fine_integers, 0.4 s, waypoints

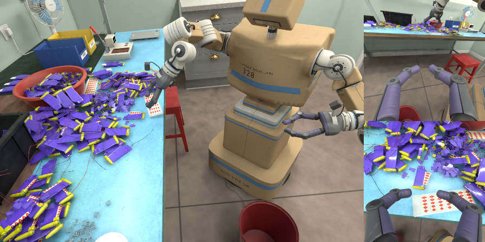R 648 -220 819, 51 -44 -74, -66 -76 0, 47, tips 0 -32 130, 0 31 130. L 425 241 778, 49 -84 -22, -84 -52 13, 17, tips 0 17 146, 0 -17 146. Camera 1042 355 1268, -55 -55 -64, -66 75 -7
64832,-21977,81940,25474,-9518,9811,4711,0,-3230,13015,0,3141,13037,42542,24133,77776,18204,-8930,13478,1750,0,1739,14589,0,-1670,14637

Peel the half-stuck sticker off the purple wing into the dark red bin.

68068,-22498,76488,25114,-11283,8360,4717,0,-3231,13015,0,3198,13051,42585,24154,77628,18207,-8911,13459,1810,0,1741,14575,0,-1694,14640
